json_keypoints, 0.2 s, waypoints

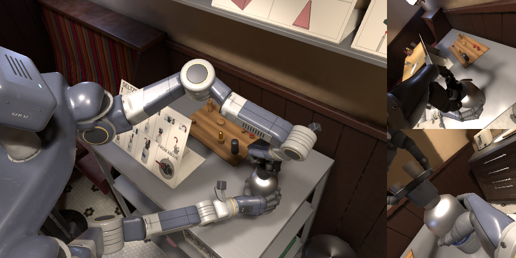R 551 202 973, 50 81 -30, 85 -52 1, 90, tips 16 -10 123, 22 95 125, 5 95 126, -11 95 122, -27 90 109. L 549 201 1103, 1 1 -100, 56 -83 0, 68, tips 15 -7 124, 24 -90 126, 6 -90 125, -10 -42 56, -22 -41 51. Base. Camera 401 -404 1902, -7 70 -71, 99 -2 -11
{"right": {"points": [490.6, 105.0, 1009.4, 504.1, 231.0, 972.2, 597.7, 173.5, 973.8], "thumb": [16.3, -10.2, 123.3], "index": [22.1, 94.7, 125.2], "middle": [4.9, 94.6, 126.1], "ring": [-11.3, 95.1, 122.2], "little": [-26.6, 90.0, 108.9]}, "left": {"points": [547.8, 200.4, 1223.1, 574.0, 164.8, 1103.2, 524.3, 237.5, 1103.1], "thumb": [15.4, -7.2, 124.4], "index": [24.0, -90.2, 125.6], "middle": [6.5, -90.3, 125.3], "ring": [-10.4, -42.4, 56.0], "little": [-21.9, -41.5, 50.7]}, "base": [0.0, 0.0, 0.000]}

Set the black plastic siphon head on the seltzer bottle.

{"right": {"points": [489.5, 106.7, 1002.2, 508.5, 228.8, 965.0, 589.6, 179.4, 965.1], "thumb": [11.3, 33.9, 125.3], "index": [20.7, 72.5, 125.3], "middle": [4.5, 74.1, 124.4], "ring": [-11.0, 88.0, 122.5], "little": [-26.0, 85.7, 110.4]}, "left": {"points": [548.2, 200.7, 1223.4, 565.8, 168.4, 1103.5, 533.3, 233.9, 1103.3], "thumb": [17.1, -36.9, 120.0], "index": [22.8, -74.2, 125.5], "middle": [6.2, -74.4, 123.3], "ring": [-10.6, -42.7, 55.7], "little": [-21.3, -41.0, 51.6]}, "base": [-0.2, -0.1, 0.000]}
